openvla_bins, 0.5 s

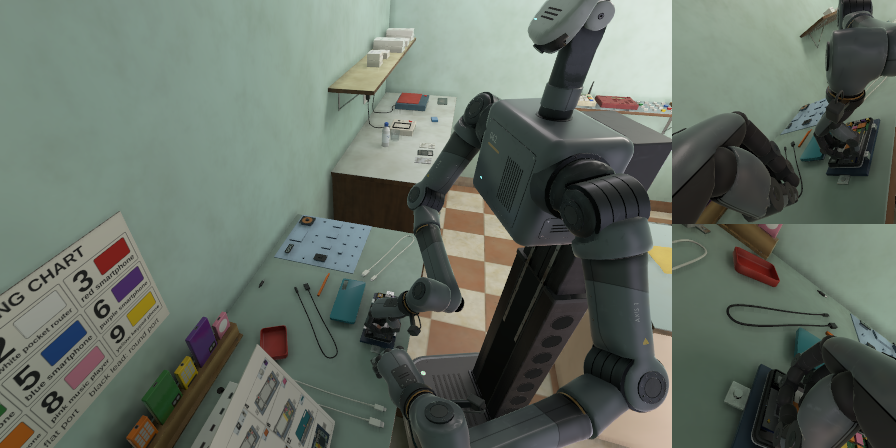R 128 306 991, 1 81 59, -88 -27 39, 0, tips 17 40 106, 24 52 108, 6 44 75, -13 40 67. L 122 315 749, -8 47 88, 39 83 -40, 0, tips 16 -41 123, 24 -52 125, 6 -50 124, -13 -52 121. Base. Camera 1687, -3 -80 -60

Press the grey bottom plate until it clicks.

127 109 114 128 128 128 0 129 129 126 128 125 126 128 128 126 128 128 126 128 128 128 128 128 128 0 128 128 128 128 128 128 128 128 128 128 128 128 128 128 128
